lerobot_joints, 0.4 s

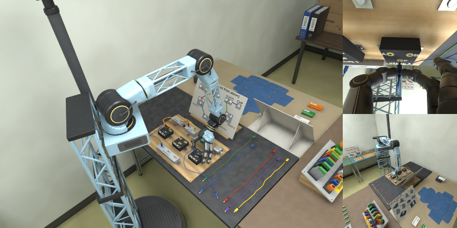R joints -15 81 -2 90 -3 55 86, 472 68 79, -68 -25 -69, 34 -94 0, 5, tips 0 -16 159, 30 93 176, 0 12 160, -30 94 177. Torso joints 843. Camera 99 -960 1393, 17 74 -66, 94 -32 -11
{"j1.pos": -14.8, "j2.pos": 81.1, "j3.pos": -2.4, "j4.pos": 89.8, "j5.pos": -3.0, "j6.pos": 55.4, "j7.pos": 86.2, "grip.pos": 3, "thumb_x.pos": 0.0, "thumb_y.pos": -15.9, "thumb_z.pos": 158.9, "index_x.pos": 30.3, "index_y.pos": 93.5, "index_z.pos": 176.0, "middle_x.pos": 0.0, "middle_y.pos": 12.3, "middle_z.pos": 160.4, "ring_x.pos": -30.3, "ring_y.pos": 94.4, "ring_z.pos": 176.7, "t1.pos": 842.7}

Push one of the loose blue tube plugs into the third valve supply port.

{"j1.pos": -14.8, "j2.pos": 81.9, "j3.pos": -2.4, "j4.pos": 89.0, "j5.pos": -2.9, "j6.pos": 55.3, "j7.pos": 86.2, "grip.pos": 0, "thumb_x.pos": 0.0, "thumb_y.pos": -8.8, "thumb_z.pos": 154.8, "index_x.pos": 30.3, "index_y.pos": 93.6, "index_z.pos": 175.9, "middle_x.pos": 0.0, "middle_y.pos": 2.2, "middle_z.pos": 155.1, "ring_x.pos": -30.3, "ring_y.pos": 94.3, "ring_z.pos": 176.8, "t1.pos": 842.7}
